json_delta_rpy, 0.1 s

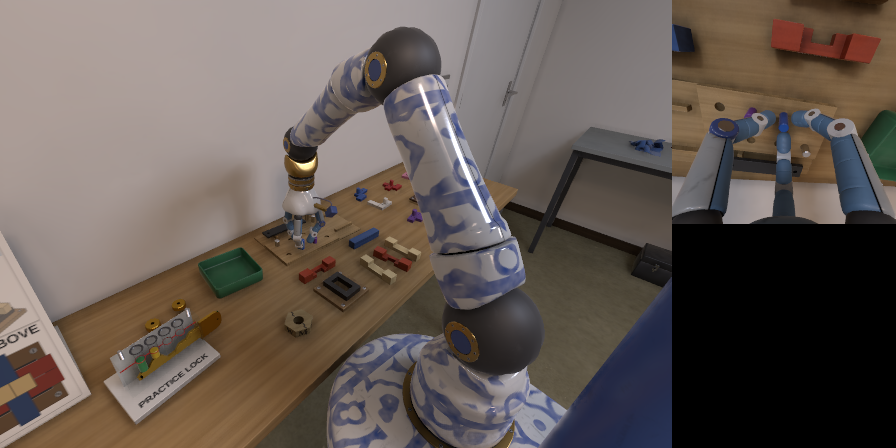R 548 -61 38, -1 0 -100, 30 96 0, 22, tips 0 -20 147, 16 9 146, -17 9 147. Base. Camera -22 335 529, 63 -56 -54, -64 -77 5

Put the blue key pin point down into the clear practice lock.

{"arm": {"grip": 0.11, "thumb": {"thumb_x": 0.0, "thumb_y": 5.5, "thumb_z": 0.5}, "index": {"index_x": -3.5, "index_y": -2.2, "index_z": 1.0}, "middle": {"middle_x": 5.3, "middle_y": -2.1, "middle_z": -0.1}}}
